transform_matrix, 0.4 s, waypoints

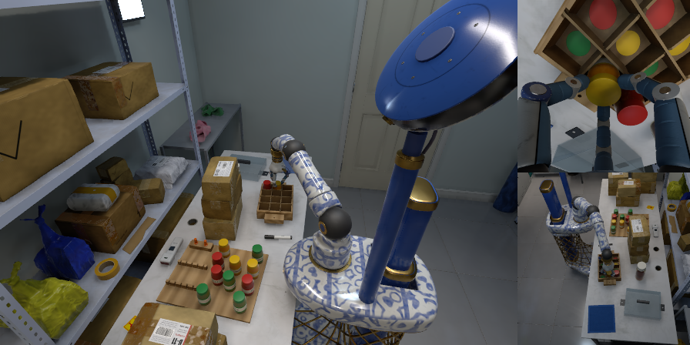R 351 -540 93, 1 0 -100, 94 34 0, 39, tips 0 -28 146, 24 14 146, -24 14 146. Base. Camera 145 749 1041, 20 -81 -56, -98 -21 -3
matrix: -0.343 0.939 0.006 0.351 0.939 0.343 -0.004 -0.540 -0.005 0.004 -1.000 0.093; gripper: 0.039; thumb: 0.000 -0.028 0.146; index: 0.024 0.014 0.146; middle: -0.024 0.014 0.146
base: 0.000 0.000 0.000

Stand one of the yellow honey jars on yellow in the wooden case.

matrix: -0.342 0.940 0.001 0.351 0.940 0.342 -0.003 -0.540 -0.003 0.000 -1.000 0.098; gripper: 0.048; thumb: 0.000 -0.034 0.146; index: 0.029 0.017 0.146; middle: -0.030 0.017 0.146
